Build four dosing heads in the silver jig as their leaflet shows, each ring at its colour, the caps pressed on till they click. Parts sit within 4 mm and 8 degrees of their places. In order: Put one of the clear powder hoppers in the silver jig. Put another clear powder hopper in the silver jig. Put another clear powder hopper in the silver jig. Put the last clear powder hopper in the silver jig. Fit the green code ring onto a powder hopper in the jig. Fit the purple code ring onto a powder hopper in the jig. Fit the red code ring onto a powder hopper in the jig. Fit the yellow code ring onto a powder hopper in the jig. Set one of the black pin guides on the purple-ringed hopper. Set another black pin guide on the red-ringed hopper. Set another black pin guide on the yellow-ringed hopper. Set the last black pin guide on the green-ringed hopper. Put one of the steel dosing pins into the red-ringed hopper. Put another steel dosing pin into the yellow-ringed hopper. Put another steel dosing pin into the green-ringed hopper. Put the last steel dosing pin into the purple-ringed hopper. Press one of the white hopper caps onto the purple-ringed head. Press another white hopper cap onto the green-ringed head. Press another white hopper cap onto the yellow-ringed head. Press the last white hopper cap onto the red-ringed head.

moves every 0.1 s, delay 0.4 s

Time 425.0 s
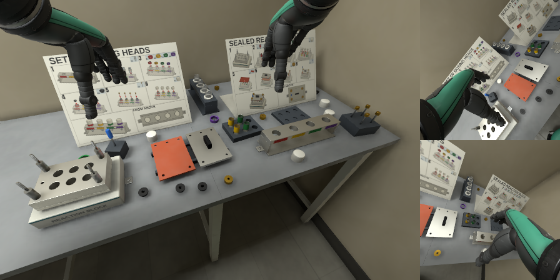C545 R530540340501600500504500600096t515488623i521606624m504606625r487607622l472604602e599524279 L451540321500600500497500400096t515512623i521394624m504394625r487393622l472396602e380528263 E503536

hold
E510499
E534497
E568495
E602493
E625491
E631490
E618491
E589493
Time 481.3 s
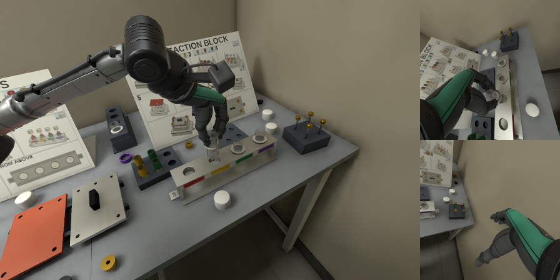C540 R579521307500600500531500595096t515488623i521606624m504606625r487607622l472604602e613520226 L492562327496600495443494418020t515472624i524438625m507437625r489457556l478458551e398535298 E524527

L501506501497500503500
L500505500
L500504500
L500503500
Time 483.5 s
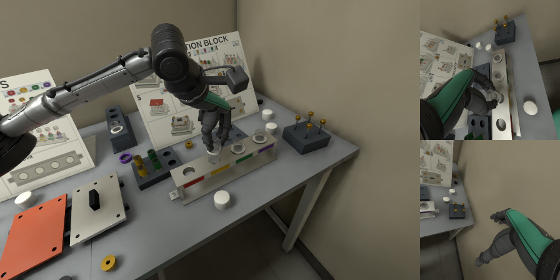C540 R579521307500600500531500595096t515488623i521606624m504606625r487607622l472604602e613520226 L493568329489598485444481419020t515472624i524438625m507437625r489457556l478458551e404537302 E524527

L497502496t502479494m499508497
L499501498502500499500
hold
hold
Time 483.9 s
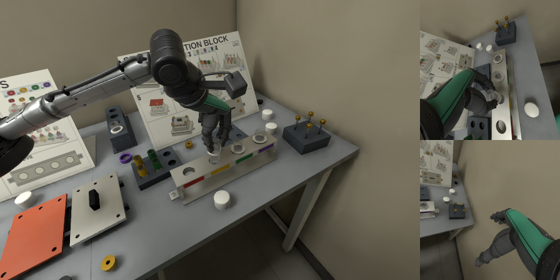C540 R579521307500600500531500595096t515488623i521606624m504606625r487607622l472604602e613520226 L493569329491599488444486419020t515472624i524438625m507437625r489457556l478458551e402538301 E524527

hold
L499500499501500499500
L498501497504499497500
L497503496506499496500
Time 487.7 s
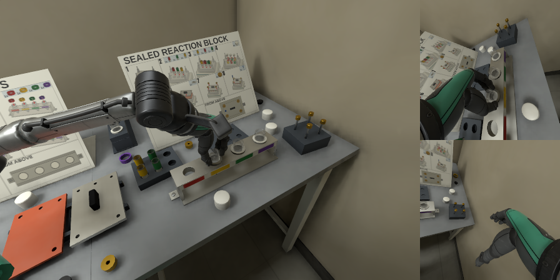C540 R579521307500600500531500595096t515488623i521606624m504606625r487607622l472604602e613520226 L492576327500600501444501417029t515477625i524433626m507432625r490457556l478458551e394540294 E524527

Ll500500502
L500497500r500500502
L500493500r500500502l501500502
L500486500r500500502
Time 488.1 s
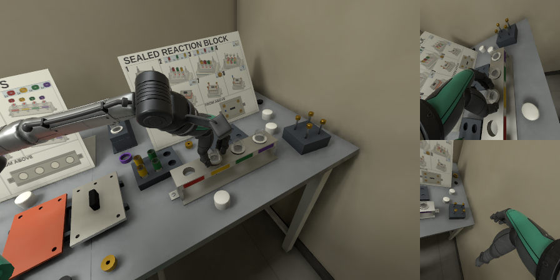C540 R579521307500600500531500595096t515488623i521606624m504606625r487607622l472604602e613520226 L492576327500600501444501417038t514480625i524427626m506426625r490459561l478460556e394540294 E524527

L499481500r500500502l501500501
L491480500
L479483500r500501501
L464486501
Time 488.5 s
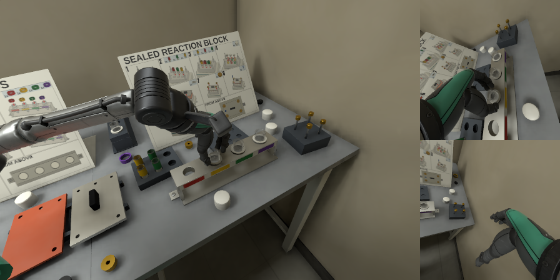C540 R579521307500600500531500595096t515488623i521606624m504606625r487607622l472604602e613520226 L492575327500600501444501417038t514480625i524427626m507427625r490459564l478460558e394539294 E524527

L452490502
L445493504
L443495507
L443495512
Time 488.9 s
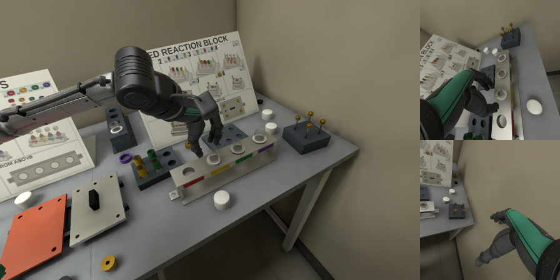C540 R579521307500600500531500595096t515488623i521606624m504606625r487607622l472604602e613520226 L487567327500600501444501417038t514480625i524427626m507427625r490459566l479461559e392537292 E524527

L445495517e484494457
L447495521e490496467
L448495525e494499477
L449496528
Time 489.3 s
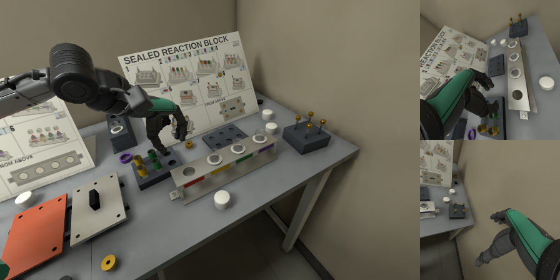C540 R579521307500600500531500595096t515488623i521606624m504606625r487607622l472604602e613520226 L465565329500600501444501417038t514480625i524427626m507427625r490460566l479461559e378532272 E524527

L451495531
L454496534
L457496537
L460497540
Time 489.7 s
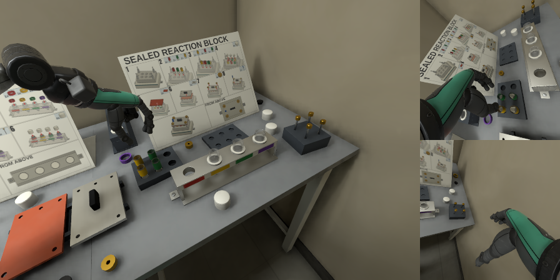C540 R579521307500600500531500595096t515488623i521606624m504606625r487607622l472604602e613520226 L443563337500600501444501417038t514480625i524427626m507427625r490460566l479461559e374529257 E524527

L462499542
L468506538
L476514531500500501500
L485518520
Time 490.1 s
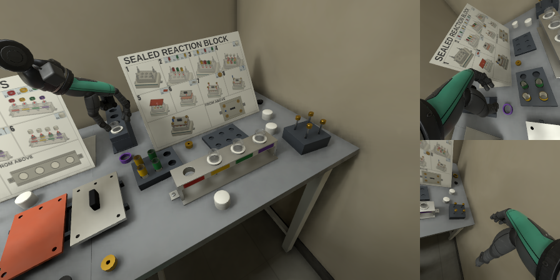C540 R579521307500600500531500595096t515488623i521606624m504606625r487607622l472604602e613520226 L425561351501600500443501418038t514480625i524427626m507427625r490460566l479461559e374529258 E524527

L493517510
L498511503
L499505500
hold
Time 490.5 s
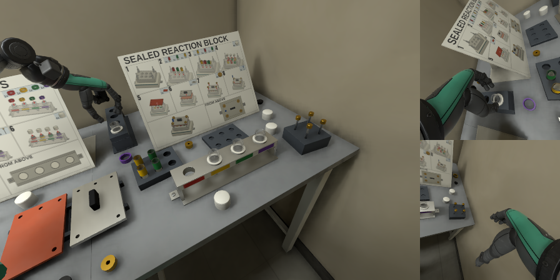C540 R579521307500600500531500595096t515488623i521606624m504606625r487607622l472604602e613520226 L413564365500600500443500418038t514480625i524427626m507427625r490460566l479461559e376531267 E524527

hold
L501501500
L501504501
L501509501
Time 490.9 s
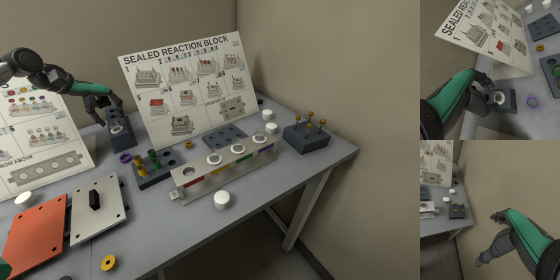C540 R579521307500600500531500595096t515488623i521606624m504606625r487607622l472604602e613520226 L411568367500600500443500418038t514480625i524427626m507427625r490460566l479461559e377532268 E524527

L500514500
L500515500
L500513500
L500507500
hold
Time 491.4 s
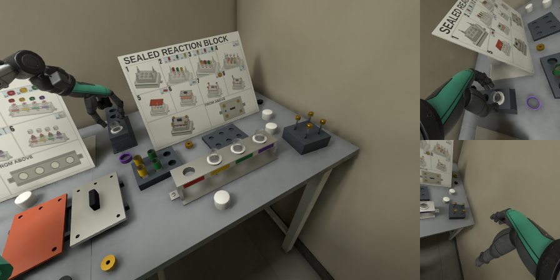C540 R579521307500600500531500595096t515488623i521606624m504606625r487607622l472604602e613520226 L412570367500600500443500418038t514480625i524427626m507427625r490460566l479461559e377532268 E524527

hold
Lt501497500i500504500m500502500
Lt501491500i500509500m500508500
Lt500487500i500513500m500512500
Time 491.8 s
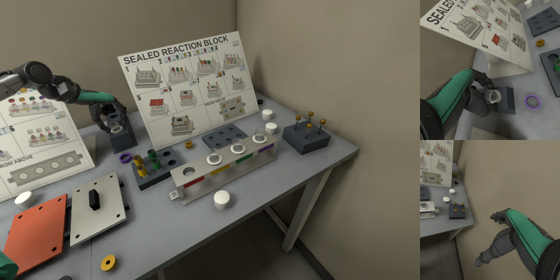C540 R579521307500600500531500595096t515488623i521606624m504606625r487607622l472604602e613520226 L412575367500600500443500418038t514480625i524427626m507427625r490460566l479461559e377532268 E524527

Li500506500m500510500
Lt500499500m500501500
Lt501491497i499505498m499502498r500500499
Lt502483494i498509497m499506496r500500497l500500497
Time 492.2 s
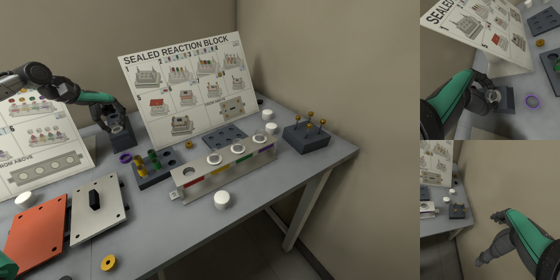C540 R579521307500600500531500595096t515488623i521606624m504606625r487607622l472604602e613520226 L412575367500600500443500418027t515474625i524433626m507432625r490460566l479461559e377532268 E524527

Lt502478493i498511497m499509496
Lt502483495i498509497m500508497r500500497
Lt501487496i499508497m500506498r500500497l501499498
Ll501499498
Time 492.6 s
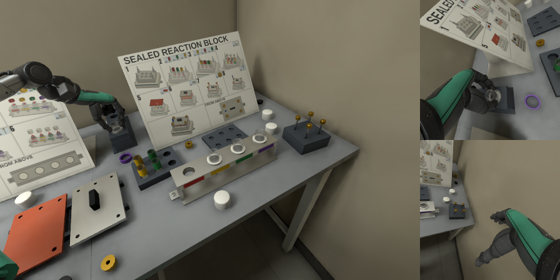C540 R579521307500600500531500595096t515488623i521606624m504606625r487607622l472604602e613520226 L412575367500600500443500418022t515472625i524436626m506435625r490460565l479461559e377532268 E524527

Li499508498r500500497l501499498
Lt501486496l500500498
Lr500499497l500500498
L500497499
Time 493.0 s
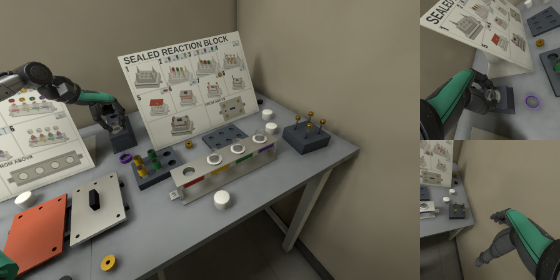C540 R579521307500600500531500595096t515488623i521606624m504606625r487607622l472604602e613520226 L412575367500600500443500418021t515471624i524436625m506435625r490460561l479460555e377532268 E524527

L500492500r500499498l500499498
L500484500
L500477500
L500470500r500499499
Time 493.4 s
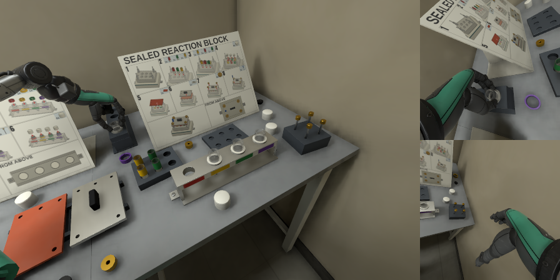C540 R579521307500600500531500595096t515488623i521606624m504606625r487607622l472604602e613520226 L412575367500600500443500418021t515471624i524436626m506435625r490459558l478459553e377532268 E524527

L500466500
L506466495500501500500
L517471487500503500500r499498499
L529479478500505500500
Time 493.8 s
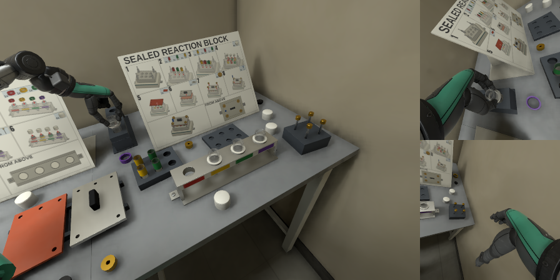C540 R579521307500600500531500595096t515488623i521606624m504606625r487607622l472604602e613520226 L412568367500600500444500417021t515471624i524436626m506435625r490459557l478459551e377531268 E524527

L537487471500507500500
L541494468499509500500t501484495i498509497m500507497e496502492
L543499467499510500500t501482495i498510497m500508497
L543501467500510499500t502481494i498511497m500509497
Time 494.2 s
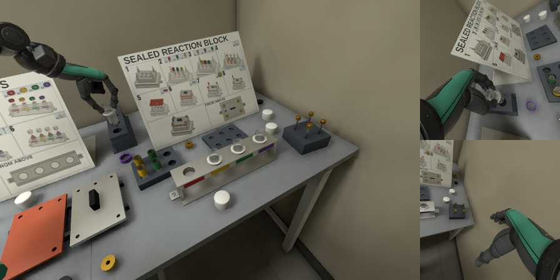C540 R579521307500600500531500595096t515488623i521606624m504606625r487607622l472604602e613520226 L416556364500600500441500419021t515471624i524436626m506435625r490457556l478458551e377531269 E524527

L543502467500509499500
L543502467499509499500
L543504468499509500500
L542505468499510500500
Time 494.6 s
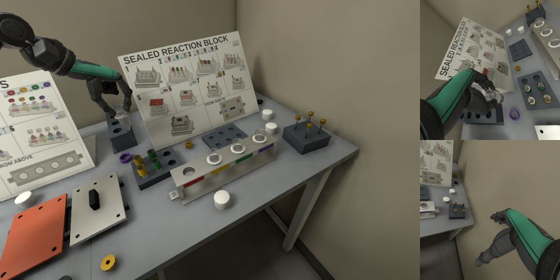C540 R579521307500600500531500595096t515488623i521606624m504606625r487607622l472604602e613520226 L432554352499600500432500427021t515471624i524436626m506435625r489457556l478458551e376531266 E524527

L542504468500510500500t501487497i499508498m500506498
L542504467500510499500t501485496i499509497m500507497
L542505468500509499500t501486496i499508497m500506497
L538506470500509499500i498508497
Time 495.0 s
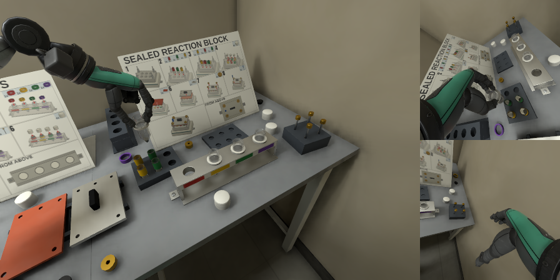C540 R579521307500600500531500595096t515488623i521606624m504606625r487607622l472604602e613520226 L450555339499600500423500436020t515471624i524437626m506436625r489457556l478458551e376531266 E524527

L533506475500509500500i498507498m500506498
L524506481499508500500t501485496
L517505487499507500500t501486496
L509504492500505499500
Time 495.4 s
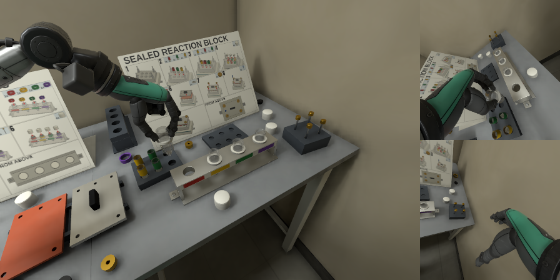C540 R579521307500600500531500595096t515488623i521606624m504606625r487607622l472604602e613520226 L467557326500600501416500446021t515472624i524437625m506436625r489457556l478458551e378531270 E524527

L504502497500502499500
hold
hold
hold
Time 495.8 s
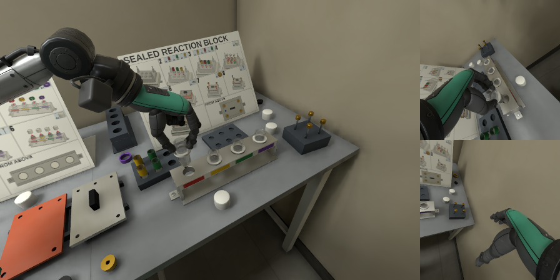C540 R579521307500600500531500595096t515488623i521606624m504606625r487607622l472604602e613520226 L476560319499600500410500456021t515472624i524436626m506435625r489457556l478458551e380532275 E524527

L499501499501500499500
L497502498502500496500
L496504498503500494500
L495505498503500493500
L496505498503500493500
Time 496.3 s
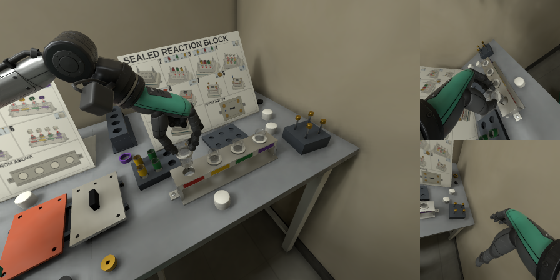C540 R579521307500600500531500595096t515488623i521606624m504606625r487607622l472604602e613520226 L477560319500600500410500457021t515472624i524436626m506435625r489457556l478458551e380532276 E524527

L496506498503500494500
L497506498503500494500e493500481
L497506498503500494500
L498505499502500495500
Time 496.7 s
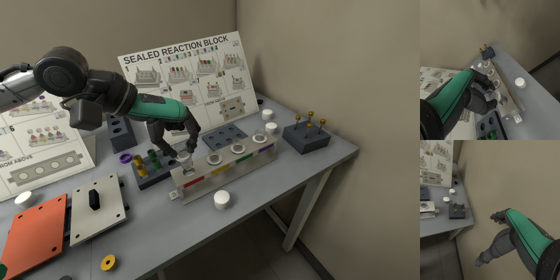C540 R579521307500600500531500595096t515488623i521606624m504606625r487607622l472604602e613520226 L476562318508600504410509457021t515472624i524436626m506435625r489457556l478458551e377531269 E524527

L499505499
L500504500
L500503500
L500503500
